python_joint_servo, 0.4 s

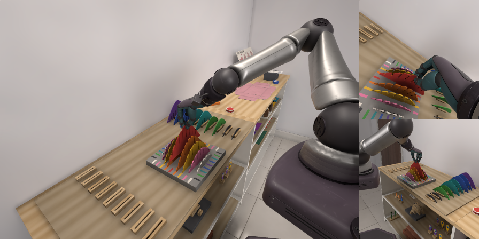R joints 51 61 91 129 -112 57 82, 476 137 178, 13 5 -99, 97 22 14, 0, tips 15 40 124, 23 52 125, 7 53 125, -10 43 56, -22 42 51. Torso joints 663. Base. Camera 14 503 524, 71 -52 -48, -61 -79 -5
arm.servo_j([0.886, 1.060, 1.595, 2.245, -1.962, 1.003, 1.440])
arm.gripper.move(0.000)
arm.move_thumb(0.015, 0.040, 0.124)
arm.move_index(0.023, 0.052, 0.125)
arm.move_middle(0.007, 0.053, 0.125)
arm.move_ring(-0.010, 0.043, 0.056)
arm.move_little(-0.022, 0.042, 0.051)
torso.move(0.663)
base.move(0.000, 0.000, 0.000)

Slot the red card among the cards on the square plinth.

arm.servo_j([0.882, 1.075, 1.570, 2.254, -1.996, 0.993, 1.450])
arm.move_thumb(0.017, 0.054, 0.118)
arm.move_index(0.022, 0.045, 0.122)
arm.move_middle(0.006, 0.047, 0.121)
arm.move_little(-0.021, 0.042, 0.051)
